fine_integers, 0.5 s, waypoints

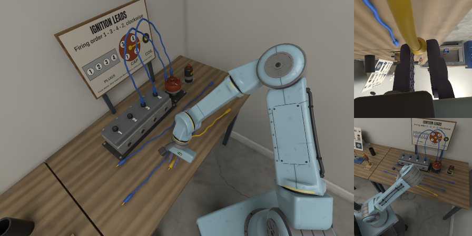R 396 242 74, -33 51 -79, -76 -65 -10, 15. Base. Camera 123 258 711, 60 -13 -79, -29 -95 -6
39645,24215,7399,-24536,10823,7643,1457,0,0,0

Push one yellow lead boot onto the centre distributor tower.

51874,18622,12914,-27752,6287,1704,47,11,16,-1
